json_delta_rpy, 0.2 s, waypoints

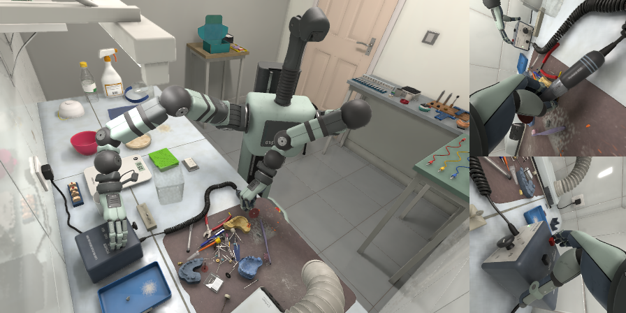R 510 -544 78, 29 -21 -93, 83 55 13, 81, tips 13 -24 95, 18 101 97, 3 102 98, -10 103 95. L 385 -133 38, 26 14 -95, -42 91 2, 0, tips 13 -37 103, 19 -44 104, 5 -40 103, -8 -36 47. Base. Camera 942 -295 728, -77 12 -62, 6 99 11

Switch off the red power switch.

{"right": {"position": {"x": -0.1, "y": 0.0, "z": 0.2}, "rotation": {"roll": 0.0, "pitch": 0.0, "yaw": -0.2}, "thumb": {"thumb_x": 0.0, "thumb_y": 0.8, "thumb_z": 0.7}, "index": {"index_x": -0.3, "index_y": -2.2, "index_z": 1.3}, "middle": {"middle_x": 0.0, "middle_y": -3.6, "middle_z": 2.0}, "ring": {"ring_x": 0.0, "ring_y": -4.5, "ring_z": 2.5}}, "left": {"position": {"x": 0.0, "y": -0.1, "z": -0.4}, "rotation": {"roll": 0.0, "pitch": 0.1, "yaw": 0.0}, "thumb": {"thumb_x": -0.8, "thumb_y": -8.7, "thumb_z": -3.2}, "index": {"index_x": -1.2, "index_y": 5.4, "index_z": -1.4}, "middle": {"middle_x": -0.3, "middle_y": 1.5, "middle_z": -0.7}, "ring": {"ring_x": 0.0, "ring_y": 1.1, "ring_z": 1.1}}, "base": {"forward": 0.0, "left": 0.2, "turn_left": 0.0}}
